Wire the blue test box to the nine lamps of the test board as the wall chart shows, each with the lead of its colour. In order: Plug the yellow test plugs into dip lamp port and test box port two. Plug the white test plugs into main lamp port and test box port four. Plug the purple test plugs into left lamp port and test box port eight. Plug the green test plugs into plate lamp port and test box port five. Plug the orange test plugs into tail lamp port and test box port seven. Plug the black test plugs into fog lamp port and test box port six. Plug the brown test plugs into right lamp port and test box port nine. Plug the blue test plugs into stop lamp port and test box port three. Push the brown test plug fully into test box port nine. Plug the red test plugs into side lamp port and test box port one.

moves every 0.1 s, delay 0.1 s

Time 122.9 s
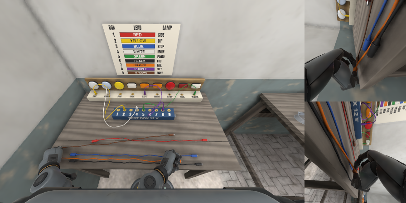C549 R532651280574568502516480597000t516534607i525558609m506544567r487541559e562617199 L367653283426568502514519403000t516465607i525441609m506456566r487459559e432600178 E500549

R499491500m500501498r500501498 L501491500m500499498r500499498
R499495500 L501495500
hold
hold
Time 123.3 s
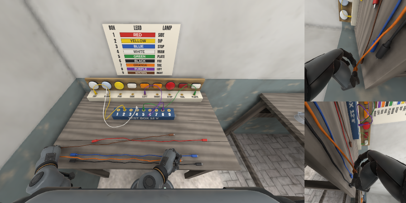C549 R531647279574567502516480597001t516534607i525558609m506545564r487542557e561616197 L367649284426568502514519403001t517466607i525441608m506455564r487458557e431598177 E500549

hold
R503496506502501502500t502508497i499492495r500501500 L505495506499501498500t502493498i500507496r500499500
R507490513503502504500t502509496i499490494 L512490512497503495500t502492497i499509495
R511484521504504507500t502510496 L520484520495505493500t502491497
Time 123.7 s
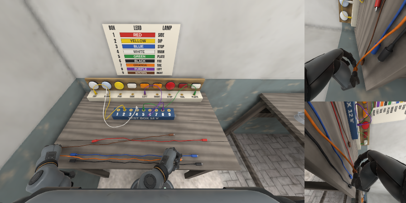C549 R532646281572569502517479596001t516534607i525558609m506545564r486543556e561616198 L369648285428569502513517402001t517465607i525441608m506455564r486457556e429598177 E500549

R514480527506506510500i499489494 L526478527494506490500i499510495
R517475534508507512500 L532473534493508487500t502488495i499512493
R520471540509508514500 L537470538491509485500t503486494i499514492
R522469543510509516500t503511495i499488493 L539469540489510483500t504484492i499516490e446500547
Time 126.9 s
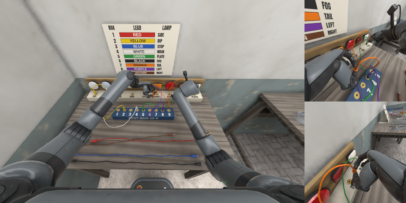C549 R561624388480573565598513516001t517534608i525558610m506546563r486543556e565617269 L502626368551574455445488418000t516465607i525441609m506455564r486457556e423599291 E500549

R499527508501505501500t504514493i499486491e501498504 L500530484500495498500t506486493i499516489m500500499r500500499
R500520505501503501500t504516491i499484489e498499501 L500522490t505490496i499512492m500499498r500499499
R501514502501502501500t504515492i499485490e498500500 L500516495500499500500t505491497i499511493m500500499r500500499
R500508500t503511494i499489493r500500499 L500509499t502490495i499510494
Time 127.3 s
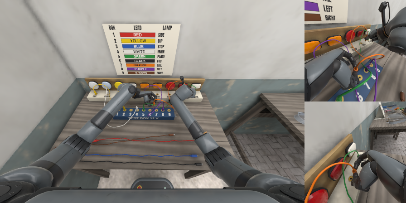C549 R561635391483572568599515509001t517534608i525558610m506545563r486543557e566616271 L503638362555572458449489415001t517465608i525441609m506455562r486456556e422607281 E500549

R500504500t503511495 L500504500r500500501
hold
hold
hold
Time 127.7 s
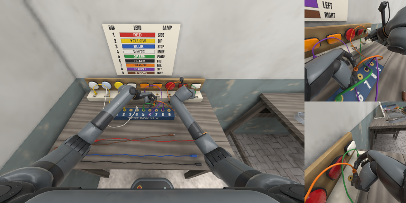C549 R561637391484572568599515508001t517534608i525558610m506545563r486543556e565616271 L503639362555572458450489414000t516465607i525441609m506455562r486456556e422608281 E500549

hold
R498500504501500500500 L503501496498500499500
R496501509503500499500 L506501492497500498500
R495504512504499499500 L508503491496500497500
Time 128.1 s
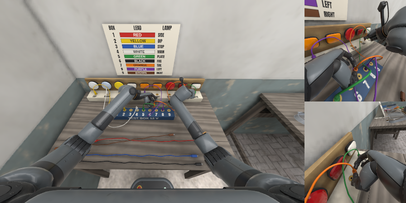C549 R560637393484571569599514509001t517534608i525558610m506545563r486543556e565616272 L504639360556571457449488415000t516465607i525441609m506455562r486456556e422608281 E500549

R496506511505499499500 L508504491496500497500
R497506507 L506504493497500498500
R499505503 L504503496498500499500
R500504501 L502504498
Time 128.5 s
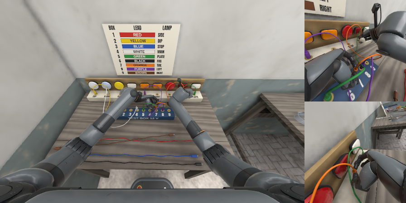C549 R559639397484567572599513510001t517534608i525558610m506545563r486543556e564615274 L507641357558567454449486415000t516465607i525441609m506455562r486456556e423609279 E500549

R500504500 L500504500
R499504500 L500504500
R500505500 L500504500
R500505499 L500505500
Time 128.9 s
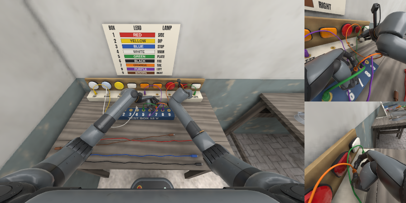C549 R559641397484567572599513510001t517534608i525558610m506545563r486543556e564615274 L507643357558567453449485415000t516465607i525441609m506455562r486456556e424610279 E500549

R501506499 L500505500t503489495i499511494m500500501r500501500
Rt502513493i499487492r500500501 L500505500t503486493i499513492
Rt502515492i499485491 Lt504484492i499515491
R500504501t503518491i499483489 Lt504482491i499517489
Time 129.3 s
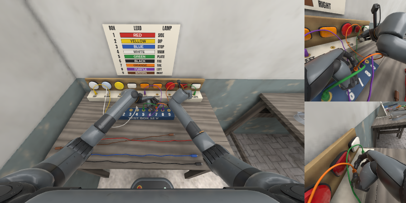C549 R559642397484567573599513510001t517534608i525558609m506545563r486543556e564615274 L507643357558567454449486415000t516465607i525441609m506455563r486457556e425610279 E500549

Rt503520489i498481487 Lt504481489i498519487
Rt504522488i498479486 Lt505479488i499521486
Rt504522487i498479485
hold
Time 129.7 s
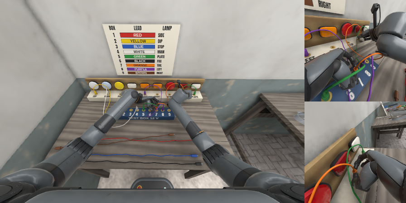C549 R559641398484567573599513510000t516534608i525558610m506545563r486543557e564615274 L507643357558567454449486415000t516465607i525441609m506455563r486457556e425610279 E500549

hold
hold
R502505501497501501500
R502506501495501502500
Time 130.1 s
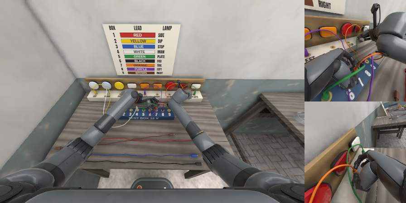C549 R559642398484567572599513510000t515535607i525558610m506545563r486543557e564615274 L507643357558567454449486415000t516465607i525441609m506455563r486457556e425610279 E500549

R502508501 L500505501499500501500
R502510501498500501500 L501507502498500502500
R501512500 L501509502
R501514500 L501510501499500502500
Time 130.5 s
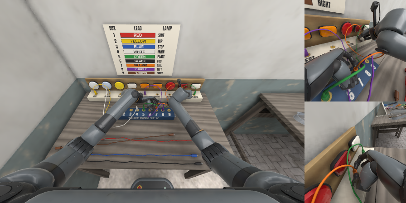C549 R559642398483569570598515509000t515535607i525558610m506545563r486543557e563615276 L508644358558567453449484415000t516465607i525441609m506455563r486457556e425610280 E500549

R501516501 L500511501
R501517501 L500512502
R504516502 L500514502
R505514502 L500512502
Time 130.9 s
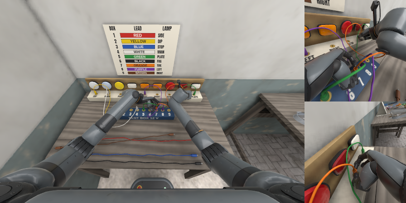C549 R559644398483569571598515509000t515535607i525558610m506545563r486543557e563615276 L508645358557567453449484415000t516465607i525442609m506455563r486457556e426610281 E500549

R501510501e505500500
R498510500e506500500
R499507500e504500499 L500510501
R501504501 L500508501
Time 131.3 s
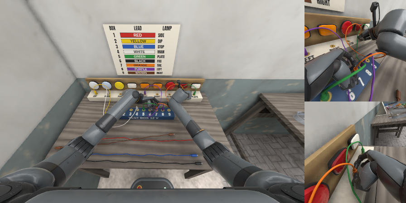C549 R559644398483569570598515509000t515535607i525558610m506545563r486543557e564614277 L508645358557568453449484415000t516465606i525442609m506455563r486457556e425610281 E500549

R501503501
hold
hold
R501501500t503512494i499488493 L500504500500500500500t502488495i499511494
R500500500t501500500i500499500 L500500500t501500500i500501500
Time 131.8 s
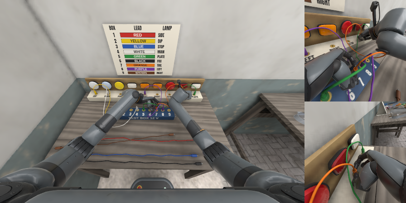C549 R559644398483569570598515509000t515535607i525558610m506545563r486543557e565614276 L508645358557567453449484415000t516465607i525442609m506455563r486457556e425610280 E500549

Rt500499500i500501500 L500500500t500501500i500499500
R500498499t500498500i500502500 L500499500t500502500i500498500
R501494498t500497500i500503500 L497495503t500502500i500497500
R501487496t500497500i500503500 L494490509t500503500
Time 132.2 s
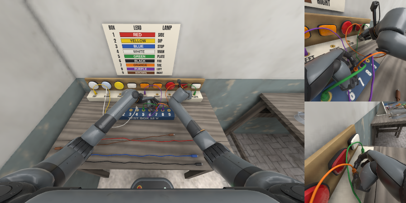C549 R559643397483570569598516509002t515533607i525560610m506545563r486543557e565614275 L507644357557567453449484416003t515467607i525440610m506455563r486457556e425610279 E500549

R503480488t501494500i501506499m500499504r500499504 L492482519t501506501i501495500m500501504r500501504
R505474480499499498500t501496500m500500506r500499505 L491474527t501504500m500502507r500501505
R505470470496496494500t501497500i500503499m500500506r500499505 L491460525t501503500i500497499m500501508r500501505
R503468461492493490500t501499500m500500506r500499505e517505482 L489449516501500501500t501501500m500500506r500501505
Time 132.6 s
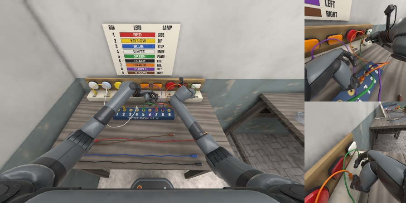C549 R560634390483571568599513510010t516528607i526565609m506544567r487542560e567616271 L504635366557567453449483416009t516472607i526435610m506457568r487458560e425605285 E500549

R500468457489490486500m500500505r500499505 L476450499503498505500m500499505r500501505
R498469457488489484500m500500505r500499504 L461458484504497510500r500501504
R497472458488489484500t501500500m500500503 L451470475505496514500m500500502
R496476459488489484500e518498491 L446481472506495517500r500500501
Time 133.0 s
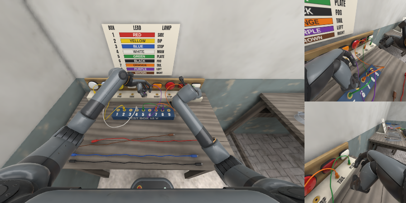C549 R561620371491583555597496524010t517528607i526565609m506544574r487540566e573618264 L490615365551575458454483413011t517472607i526435609m506456574r487460566e416600287 E500549

R498483458487489484500e519497490 L446489470506495518500
R499489457487489484500e518497488 L447492468506495519500
R499495457487488484500e518497485 L448497465507495519500
R498498456487488484500e519496484 L448501462507495520500
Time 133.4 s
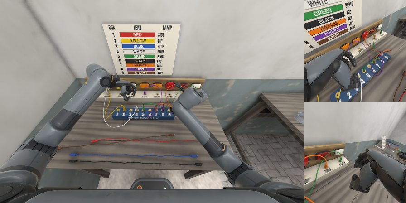C549 R560614352504592538588479542010t517528607i526565609m506544575r487540566e582617258 L466610352532590471467482407010t517472607i526435609m506456575r487460566e398597274 E500549

R497502456487489484500e512500480 L450505459507494521500
R498505457488490485500e500506473 L454508459507494520500
R499506463489491487500e494509471 L462509464506496518500
R499507470491492489500e493508474 L469509470505496515500
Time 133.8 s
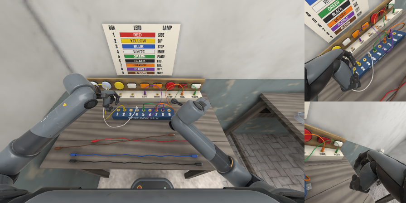C549 R560615333521595523574469560010t517528607i526565609m506544575r487540566e586617249 L444613336506599484481486403010t517472607i526435609m506456575r487460566e384592254 E500549

R499508474492493490500e494506475 L473510474505496514500e501511464
R499506479494495492500e497503481 L478509481504498512500e533550470
R500504485495496495500 L482507487502498509500e558569479
R501505489496497496500 L486508489501497507500e564559483
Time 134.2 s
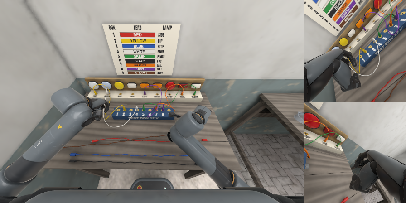C549 R560617322532593516563466570010t517528607i526565609m506544575r487540566e585620238 L432616326489599492488490401010t517472607i526435609m506456575r487460566e387599238 E500549

R500505489497497496500 L488509489501497507500e559542484
R500504488497497496500 L487508489502498507500e553530485
R500504488496497496500 L486507489502498507500e550522485
R499504488496497496500 L487508490502498507500e548516485
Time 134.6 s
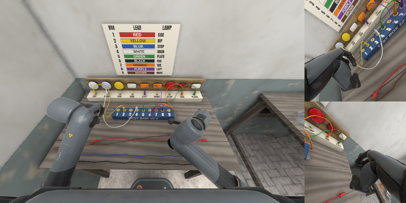C549 R560619317537592513558466574010t517528607i526565609m506544575r487540566e587618234 L426619322480598494492493401010t517472607i526435609m506456575r487460566e412619231 E500549

R499506483495496493500 L482513486503497510500e558512476
R499512471492493489500 L471523477505495515500e569504454
R499516461490490487500 L462530467507494520500e549488432
R500519455489490485500 L461532460507494521500e505469416
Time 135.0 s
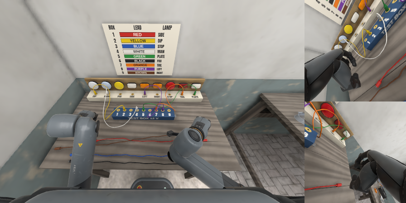C549 R560623306548587508546467582010t517528607i526565609m506544575r487540566e591616229 L415626314464593499499499400010t517472607i526435609m506456575r487460566e437624218 E500549

R499522454488490484500 L463532457507494520500e476453415
R497527456488490485500 L467532456507495518500e478445425
R498531461489490487500e514486485 L472530456507496516500e498449442
R501533468491492490500e507490485 L479524458506497514500e511457457
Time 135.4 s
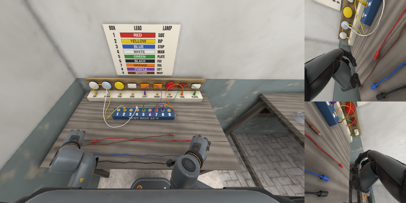C549 R560633287566575503525474593010t517528607i526565609m506544575r487540566e600608220 L399639296439579504507510401010t517472607i526435609m506456575r487460566e434606185 E500549

R502532476493495492500e497495479 L486519463505497512500e510466471
R500528484496497495500e491498477 L489519472503498509500e507478484
R498523491498498498500e491500481 L491521481502499505500e506490493
R499517496499499499500e493501487 L495518491501499502500e500498498
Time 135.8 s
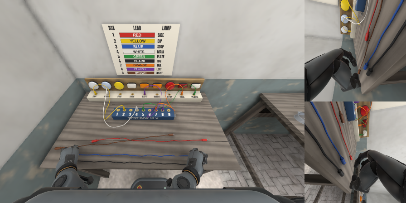C549 R560646278574567503515479597010t517528607i526565609m506544575r487540566e599606212 L392648281427568506508518402010t517472607i526435609m506456575r487460566e437591171 E500549

R500511499499500500500e495501492 L499512497e495500501
Re497500496 L501505500
hold
R500500500
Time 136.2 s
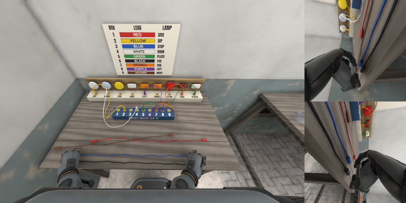C549 R560650277574567502515480597010t517528607i526565609m506544575r487540566e597606207 L392652279426567506509519402010t517472607i526435609m506456575r487460566e437591170 E500549

L499500500
hold
hold
hold
R500502500i500499500 L501502501500499500500
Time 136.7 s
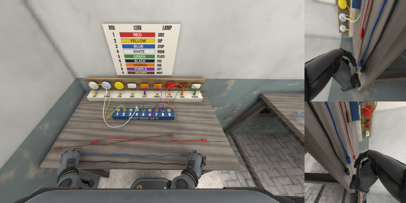C549 R560650277574567502515480597010t517528607i526565609m506544575r487540566e597606207 L392652279426567506509518402010t517472607i526435609m506456575r487460566e437591170 E500549

R499505500t500505499i499495498m500500499r500500499e495501494 L502505501500498500500t501495499i500505499m500500499r500500499
R498508499t500502500i500498500m500500501r500500501e492501490 L503509502500497500500t500498500i500502500m500500501r500500501e499507505
R498510498500499500500t501505499i500495498m500500499r500500499e493501491 L503511502500497500500t501495498i500505498m500500499r500500499e495507505
R499510499t501510496i499491496m500500497r500500497e494500492 L502511500t501489496i499509495m500500497r500500497e492503503
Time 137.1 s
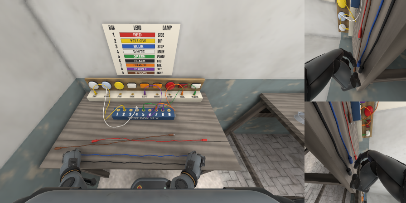C549 R560652276574567502515480597006t517530607i525562608m506544574r487540566e595606205 L392654280426567504511518402006t518470607i525438608m506456574r487460566e437593172 E500549

R500509499t500499500i500499500m500499500r500500501e494500492 L500510498t500501500i500501500m500500499r500501500e490500501
R500507498i500504502m500500501r500500502e495500492 L500507497t499504502i500496502m500500501r500500501e493499500
R500507496500500500500t500494503i500505503m500500502r500500502e495499492 L499508496t500505503i500495503r500500502
R500503498 L499504497
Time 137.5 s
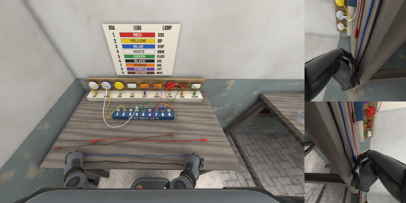C549 R560656276574567503514480597003t517532606i525560608m506543574r487540566e592606202 L393658279426567503513518403004t517468606i525440607m506456574r487460566e434593173 E500549

R500502499t500499501
R500502499 Li500498502
L499503499
hold
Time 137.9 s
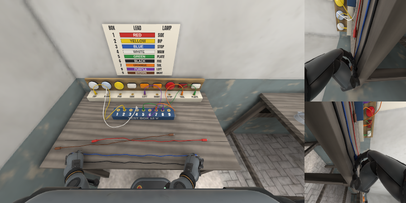C549 R560657276574567503514479597007t517530608i525563609m506544575r487540567e592606201 L393658279426567503513519403006t517469607i525437608m506456575r487460566e433593173 E500549

Li500499502
Lt501502500
Rt500502500i500498500 Lt501499500i500500501
Rt500505500i499495500 Lt501496500i500504501
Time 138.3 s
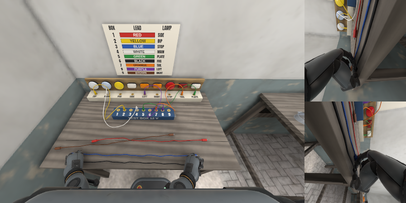C549 R560657275574567503514479597007t517530608i525563609m506544575r487540567e592606201 L393658279426567504513519403007t517470608i525437608m506456575r487460566e433593172 E500549

hold
Ri499495500 Lt500496500i499505500
Rt500498500i500497500 Lt500497500i500505500
Rt501502498i500496498m500500499r500500499 Lt500501499i500502499
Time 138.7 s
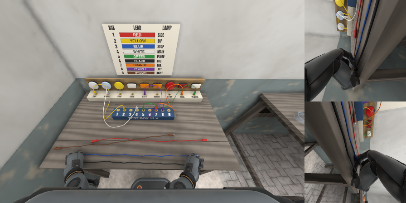C549 R560657275574567503514479597002t517534608i525560609m506544575r487540567e592606200 L393658279426567504512519403002t518466608i525439609m506456575r487460566e433593172 E500549

Rt501508496i499491495m500500497r500500497 Lt501495497i499507497m500500498r500500498
Rt502514493i499487492 Lt502489494i499512494m500500497r500500497
Rm500500497r500500497 Lt502487493i499513493
R499499499t503513494i499486493m500500497r500500497 L499501498t502487494i499514493m500500497r500500497
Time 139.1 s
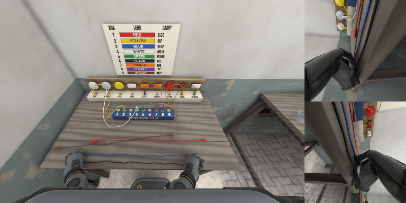C549 R560657275574567503514479597000t517535606i525559608m506544572r487540564e592606200 L393658279426567504513519403000t517465606i525440608m506456573r487460565e433593172 E500549

R499496499m500500497r500500497 L500498498m500500497r500500497
R499491499i499487493m500500497r500500497 L501493499m500500497
R498487500t502508496i499491495m500500497r500500497 L502487500t503488494m500500497r500500497
R497485500t502505498i499494497m500500497e496499493 L503485500t503493497i499509495m500500497
